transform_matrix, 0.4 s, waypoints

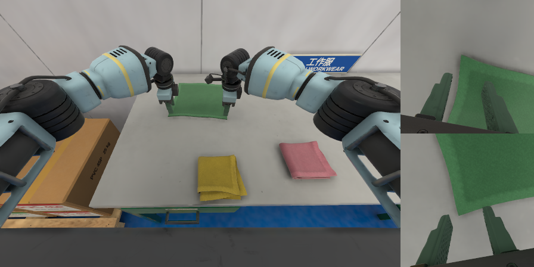R 661 -115 854, 8 -2 -100, 99 -13 9, 40. L 675 131 854, 9 -1 -100, 100 -2 10, 38. Base. Head 0 52. Camera 202 0 1266, 62 0 -79, 0 -100 0
right matrix: 0.131 0.988 0.083 0.661 0.991 -0.129 -0.019 -0.115 -0.008 0.085 -0.996 0.854; gripper: 0.040
left matrix: 0.020 0.995 0.095 0.675 1.000 -0.019 -0.014 0.131 -0.012 0.095 -0.995 0.854; gripper: 0.038
base: 0.000 0.000 0.000
head: 0.000 0.908

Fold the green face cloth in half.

right matrix: 0.130 0.988 0.084 0.660 0.991 -0.129 -0.019 -0.115 -0.008 0.086 -0.996 0.815
left matrix: -0.013 0.996 0.093 0.676 1.000 0.013 -0.002 0.133 -0.003 0.093 -0.996 0.816
